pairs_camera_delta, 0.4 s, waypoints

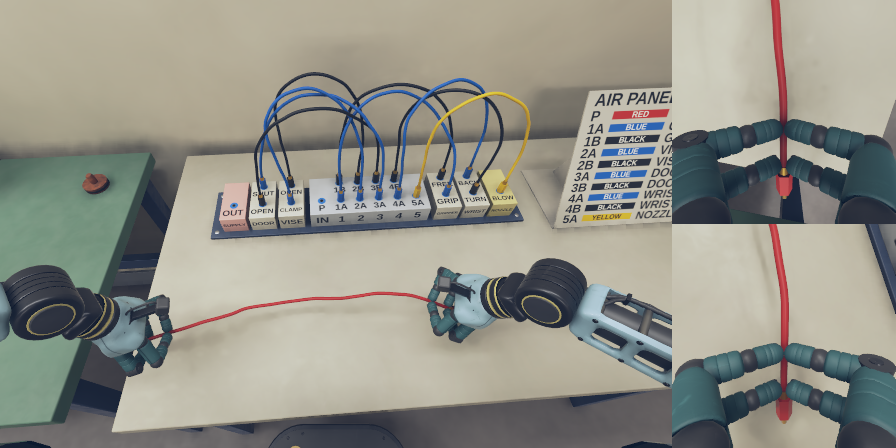R 183 152 617, -42 29 86, 22 -89 41, 0, tips 19 -8 109, 19 8 109, -19 9 109, -19 -9 109. L -304 201 584, 21 49 84, 25 81 -53, 0, tips 19 8 109, 19 -9 109, -19 -10 109, -19 10 109. Base. Head 0 54. Camera 644, 0 -58 -81

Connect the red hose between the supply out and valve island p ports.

R: position x=-28 y=-21 z=-3 rotation rx=+7.6 ry=-12.7 rz=+14.5 grip=+1 thumb thumb_x=+0 thumb_y=+6 thumb_z=-4 index index_x=+0 index_y=-10 index_z=-7 middle middle_x=+0 middle_y=-10 middle_z=-7 ring ring_x=+0 ring_y=+10 ring_z=-7 | L: position x=+2 y=-24 z=+2 rotation rx=+1.3 ry=+5.4 rz=-7.1 grip=-1 thumb thumb_x=+0 thumb_y=-3 thumb_z=-2 index index_x=+0 index_y=+5 index_z=-3 middle middle_x=+0 middle_y=+5 middle_z=-3 ring ring_x=+0 ring_y=-5 ring_z=-3 | base forward=+0 left=+0 turn_left=+0.0
